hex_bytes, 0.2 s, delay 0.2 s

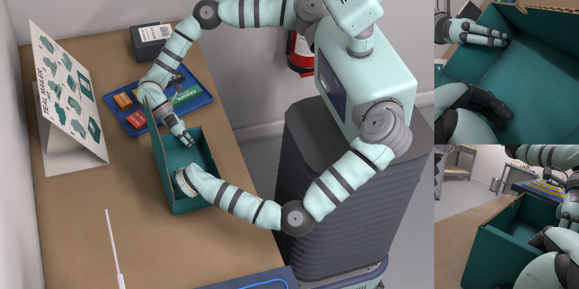R -52 1481 1252, 49 87 -2, 28 -18 -94, 4, tips 12 25 104, 18 42 105, 5 41 105. L -67 1491 1075, -5 100 0, 34 1 -94, 48, tips 13 -9 104, 18 -71 106, 3 -69 105. Base. Camera 2307, 2 77 64, 100 -2 0

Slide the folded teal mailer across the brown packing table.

7FB7FB80480A7FA7FEFFF7F87C481F80C8258137FD81280D8187EC7818038067F06CC8008008008008008008008008007FC800800
